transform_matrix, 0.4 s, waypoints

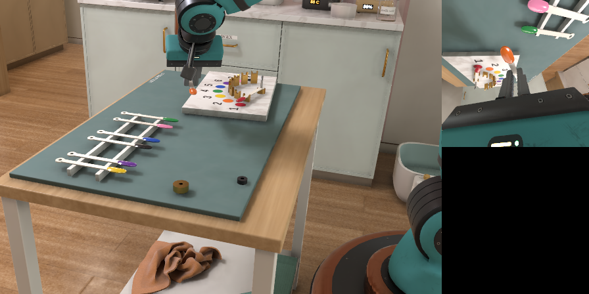R 621 -60 831, 27 -54 -80, 89 45 0, 9. Camera 254 881 1138, 27 -87 -42, -95 -31 4
matrix: -0.358 0.894 0.271 0.621 0.714 0.449 -0.537 -0.060 -0.602 0.001 -0.799 0.831; gripper: 0.009

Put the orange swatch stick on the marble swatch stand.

matrix: 0.034 0.999 -0.023 0.576 0.799 -0.041 -0.599 -0.129 -0.600 0.002 -0.800 0.831; gripper: 0.007
